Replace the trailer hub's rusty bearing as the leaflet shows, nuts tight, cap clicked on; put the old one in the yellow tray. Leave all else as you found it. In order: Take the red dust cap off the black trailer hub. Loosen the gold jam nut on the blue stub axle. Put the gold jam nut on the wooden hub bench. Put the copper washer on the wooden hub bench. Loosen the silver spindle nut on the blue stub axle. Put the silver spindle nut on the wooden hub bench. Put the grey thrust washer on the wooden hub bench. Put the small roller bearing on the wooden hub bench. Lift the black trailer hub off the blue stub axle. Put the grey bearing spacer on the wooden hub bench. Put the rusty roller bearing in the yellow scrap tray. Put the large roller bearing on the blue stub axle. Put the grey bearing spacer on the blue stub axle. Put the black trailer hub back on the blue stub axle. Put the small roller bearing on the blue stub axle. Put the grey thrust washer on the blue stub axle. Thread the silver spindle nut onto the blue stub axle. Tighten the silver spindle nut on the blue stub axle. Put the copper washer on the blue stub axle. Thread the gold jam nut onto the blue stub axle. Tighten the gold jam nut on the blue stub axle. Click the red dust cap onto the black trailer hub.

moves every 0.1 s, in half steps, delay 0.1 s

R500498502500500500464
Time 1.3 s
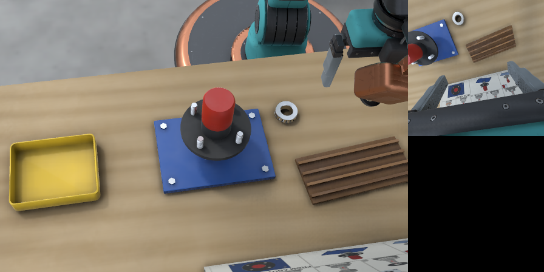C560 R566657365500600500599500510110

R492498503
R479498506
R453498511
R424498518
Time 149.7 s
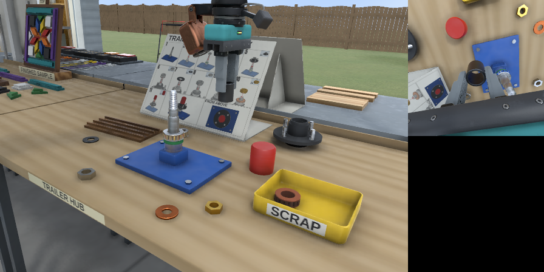C521 R510541412501600500442500419032

R373456498
R396472499
R424490498
R453502499
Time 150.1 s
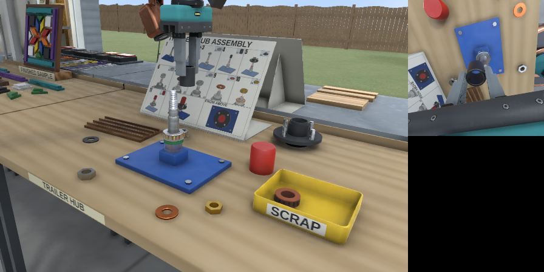C521 R489534411501600500442500419032

hold
hold
hold
hold
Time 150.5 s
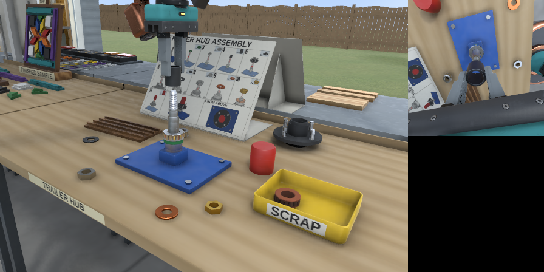C521 R484535411500600500442500419032

R497512500
R497532500
R497558500
R499578498
R499588498
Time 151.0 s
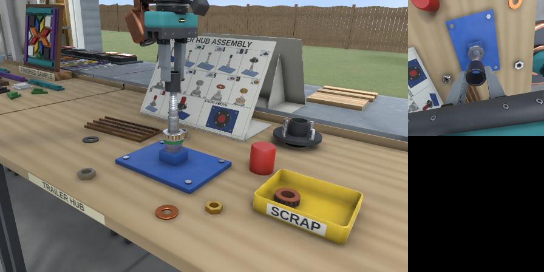C521 R484539411500600500442500419032

R499592498
R497584500
R497572500
R497550500
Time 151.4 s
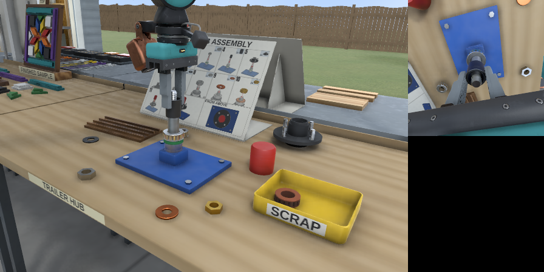C521 R484554411500600500442500419032

R497530500
R497512500
R497504500
hold
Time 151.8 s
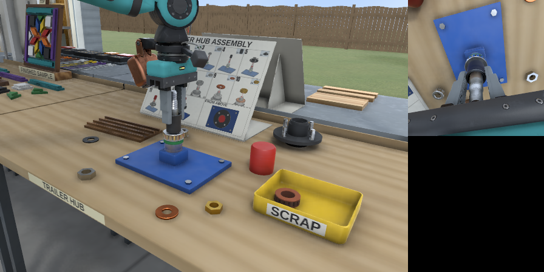C521 R484561411500600500442500419032

hold
R497500500500500500540
R497500500500500500540
R497500500500500500533
hold
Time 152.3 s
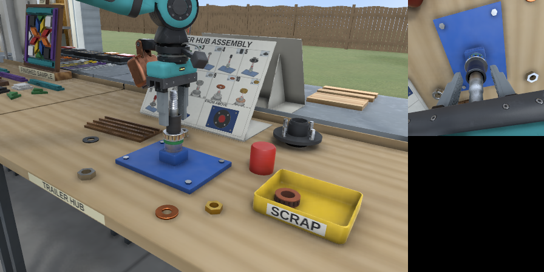C521 R484561411500600500442500419062

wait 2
R497488500
R497474500
R497448500
R497422500
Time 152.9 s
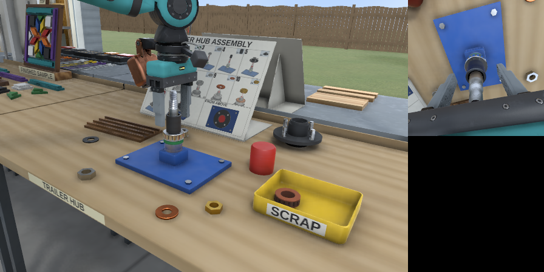C521 R484560411500600500442500419074

R500400500
R501388502
R513394508500496500500
R530408515500494500500
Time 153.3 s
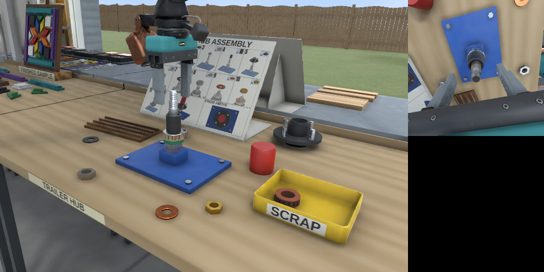C521 R484547411500600500442500419074

R559432527500492500500
R587458542500490500500
R610482551500490500500
R622504558500488500500
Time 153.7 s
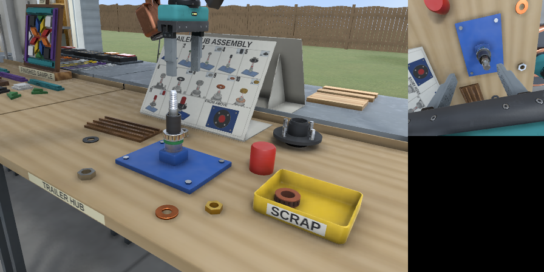C521 R491534415500600500445500417074

R626520560499488498500
R624532560499486498500
R622540558499486498500
R620544558500486500500
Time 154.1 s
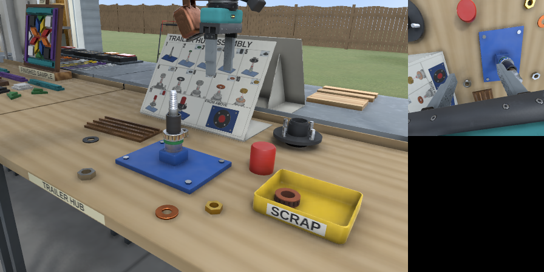C521 R512536424500600500451500413074

R620548558502486499500
R618550558502486499500
R617554556501486497500
R617556556499486498500
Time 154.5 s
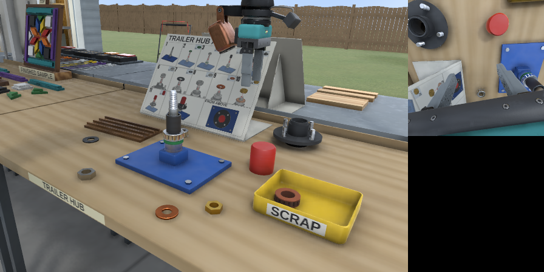C521 R531544433499600500458500409074

R616558553499486498500
R614560554500486500500
R609558551502488499500
R599556548501488497500
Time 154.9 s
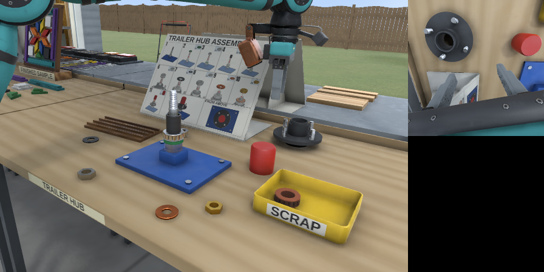C521 R550553442499600500465499406074

R582546539501490497500
R558532529499490498500
R535518518
hold
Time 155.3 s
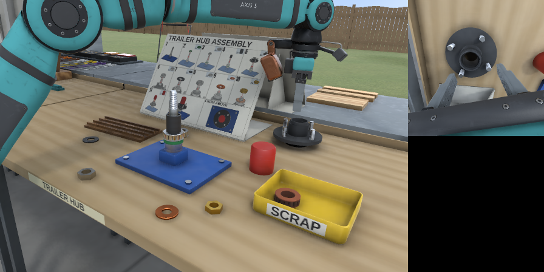C521 R565562449500600500470500404074

hold
R500498500
hold
hold
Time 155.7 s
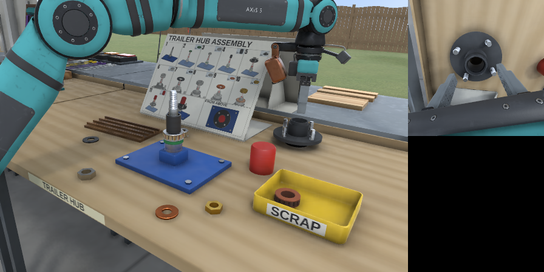C521 R567563450500600500472500404074

hold
R496512499
R496528499
R498554499
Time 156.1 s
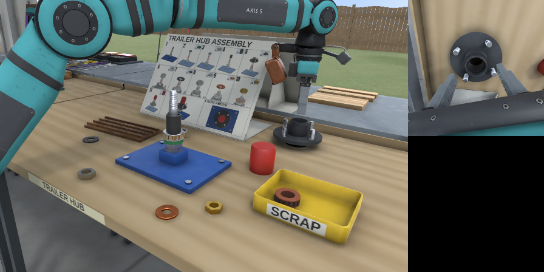C521 R567564450500600500472500404074

R498568501
R498566501
R498550501502498499500
R498528499
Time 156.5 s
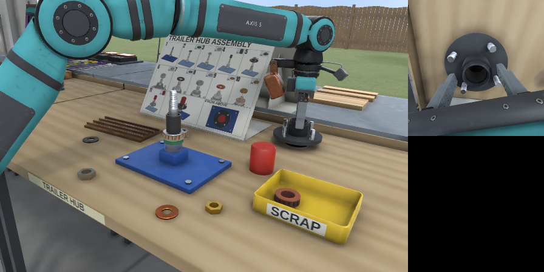C521 R567574450500600500472500404074

hold
R498502499500500500500
hold
hold
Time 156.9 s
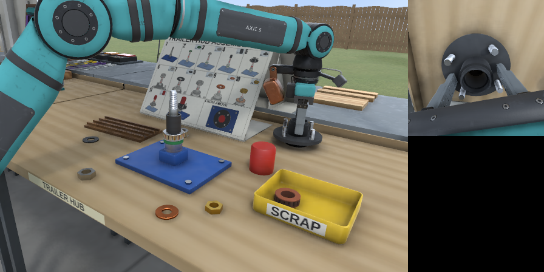C521 R567577450500600500473500404074

hold
R496496501500500500460
R496496501500500500460
R496496501500500500460
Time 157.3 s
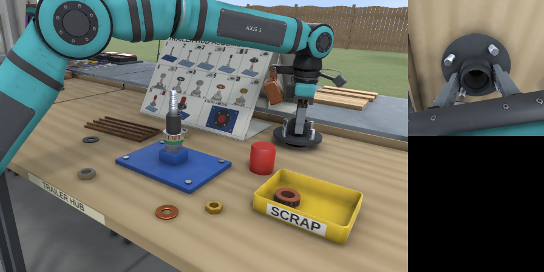C521 R567577450500600500473500404056

R498496499500500500490
R496486499500500500490
R496472499500502500490
R484444494500504500500
R466406485500506500500
R442378473499508498500
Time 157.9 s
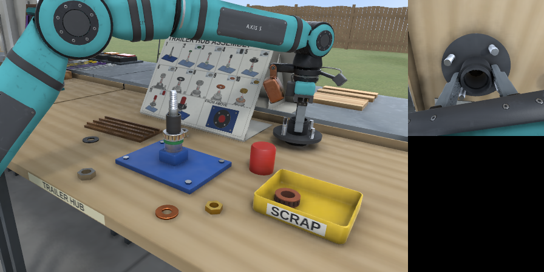C521 R566575450499600500471500404056

R422362463501510498500
R407372458499512498500
R396386452500512500500
R389400448500514500500
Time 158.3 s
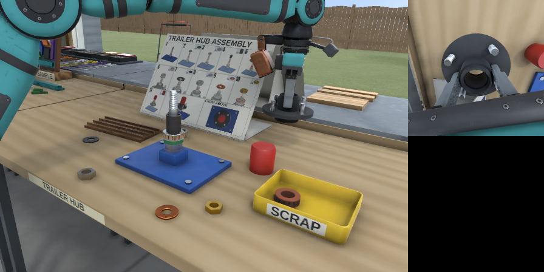C521 R555556444500600500466500406056

R382410446500514500500
R379416442500514500500
R374422442500514500500
R373428440500514500500
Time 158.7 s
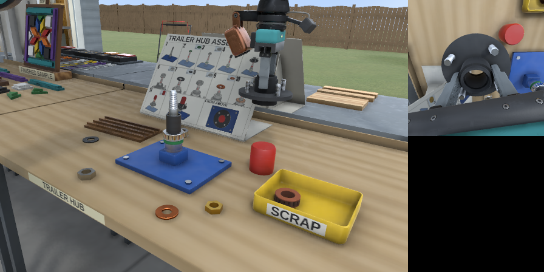C521 R536544435500600500459500409056

R371432440500514500500
R368438439500514500500
R368442439500514500500
R367446437500514500500
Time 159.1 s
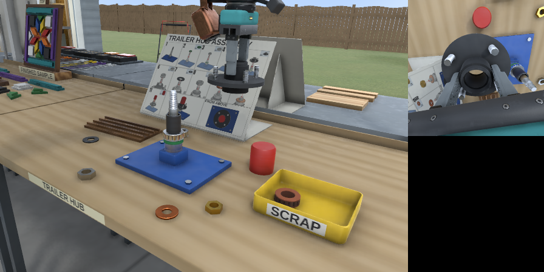C521 R516535426500600500452500412056

R366452437500514500500
R370460440500512500500
R377470444500510500500
R400482455500510500500
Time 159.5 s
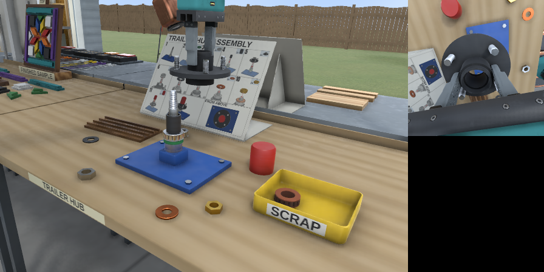C521 R496529416500600500446500416056

R429494468500510500500
R458500480
hold
hold
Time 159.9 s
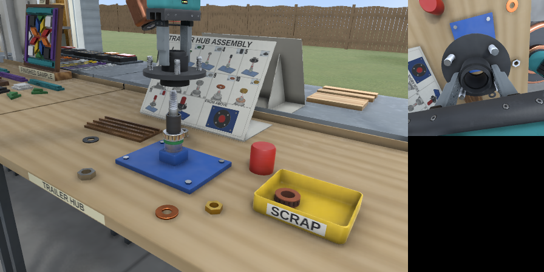C521 R485530411500600500442500419056

hold
hold
R497502500
R497518500
R497542500
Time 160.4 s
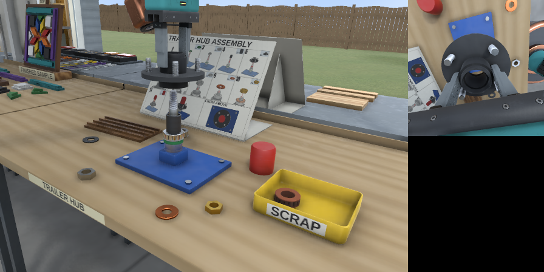C521 R484531411500600500442500419056

R494560499
R494572499
R494576499
R497576500
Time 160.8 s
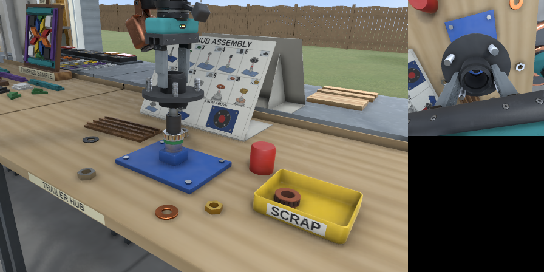C521 R484542411500600500442500419056

R497576500
R497570500
R497558500
R497538500
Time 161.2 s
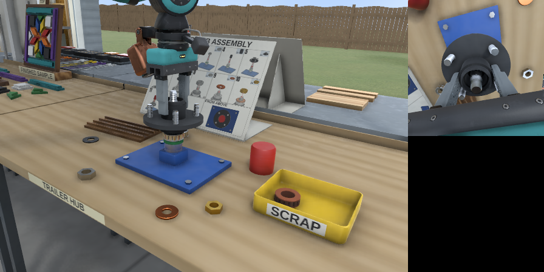C521 R484556411500600500442500419056

R496518498
R497502500
hold
hold
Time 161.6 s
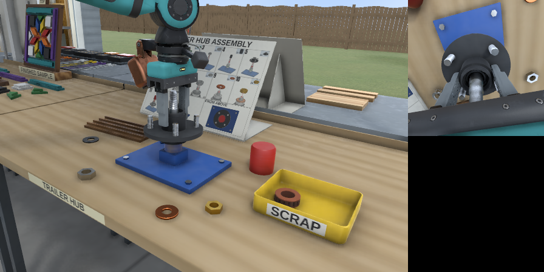C521 R484561411500600500442500419056

R497500500500500500513
hold
hold
hold
R497498500
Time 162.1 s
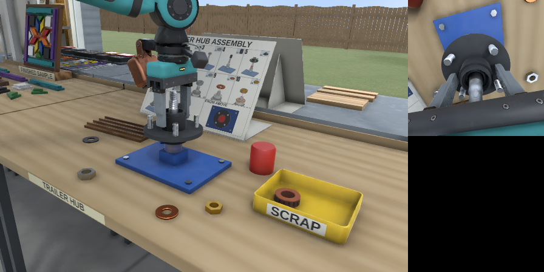C521 R484561411500600500442500419069

R497484500
R497466500
R497436500
R497414500
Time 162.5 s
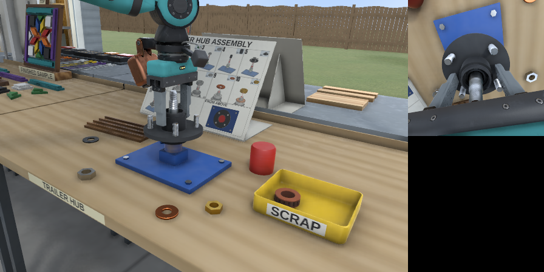C521 R484560411500600500442500419069

R497400500
R497402502
R498418514
R499436533
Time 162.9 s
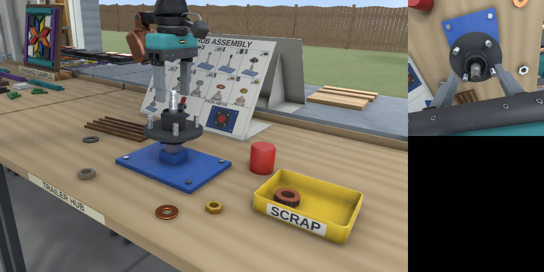C521 R484546411500600500442500419069

R501458566
R502478599
R502500622
R501518632
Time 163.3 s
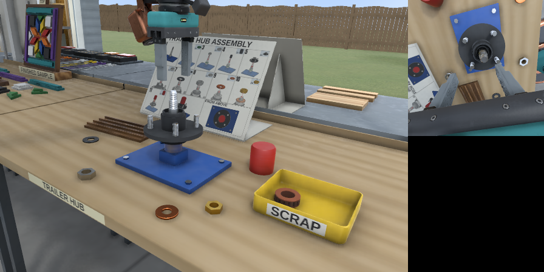C521 R484538419500600500442500419069

R502540629
R501556625
R501576615
R500590603
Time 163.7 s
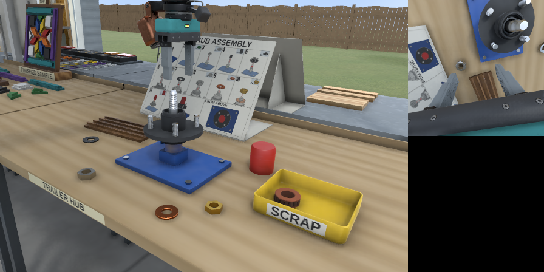C521 R485542440500600499441499419069

R500606586
R499618567
R500616547
R498608528
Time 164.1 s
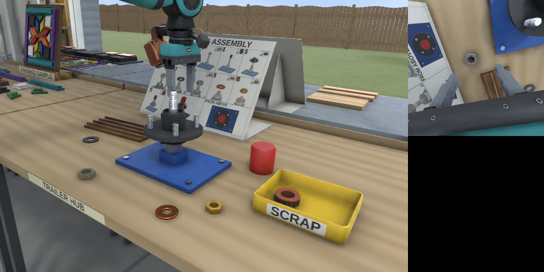C521 R486558455500600499441499419069

R499582516
R497558507
R498532501
hold
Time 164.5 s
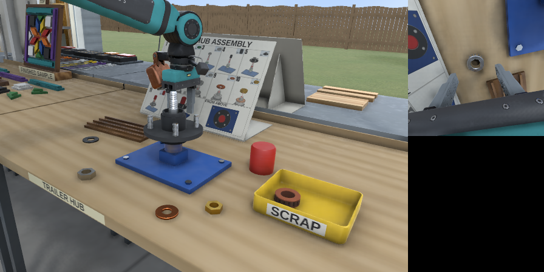C521 R486573459500600500441500419069

hold
hold
hold
R498506501500500500486
R498518501
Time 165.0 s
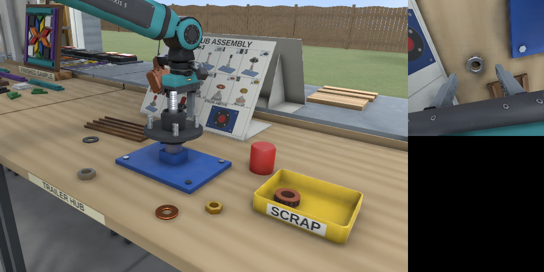C521 R486575459500600500442500419069

R500536500
R499546498
R499544498
R497534500
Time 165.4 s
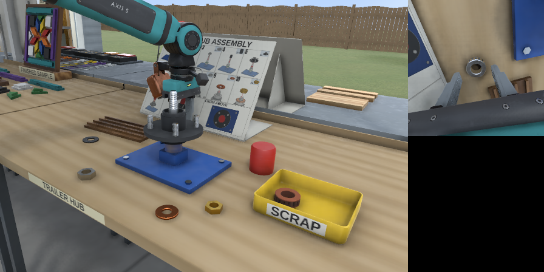C521 R486580459500600500442500419055

hold
R497508500
hold
hold
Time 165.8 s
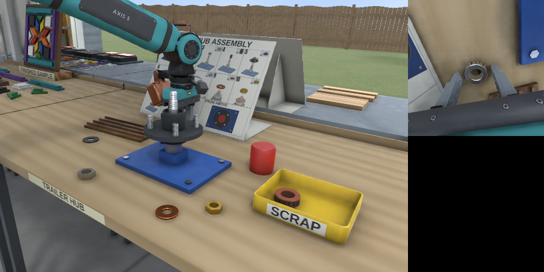C521 R486585459500600500442500419055

hold
R499498498502500499460
R499498498502500499460
R499498498500500500460
R497496500500500500490
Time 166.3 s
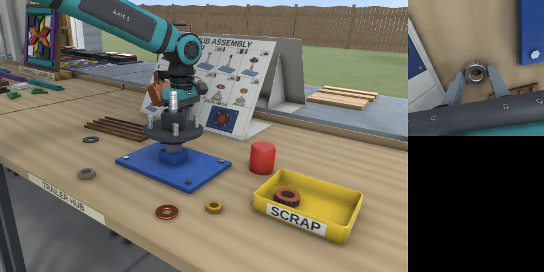C521 R486585459500600500442500419039

R497488500500500500490
R499472498500500500490
R498442494
R498408487
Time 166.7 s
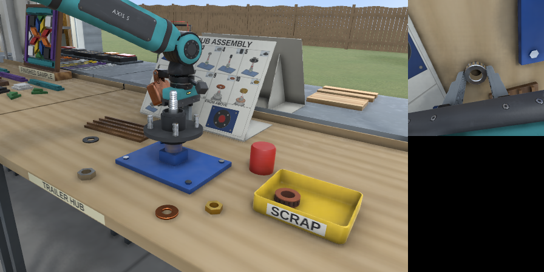C521 R486584459500600500442500419038

R497382472
R496368456
R494368437
R494374420
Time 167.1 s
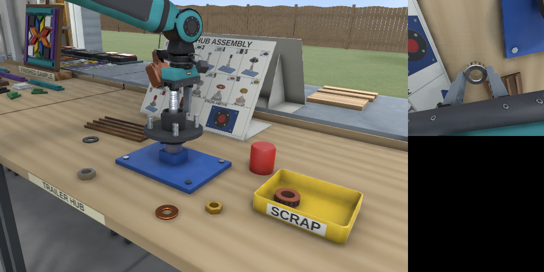C521 R486568455500600500442500419038

R496384405
R493398391
R494412381
R491424371
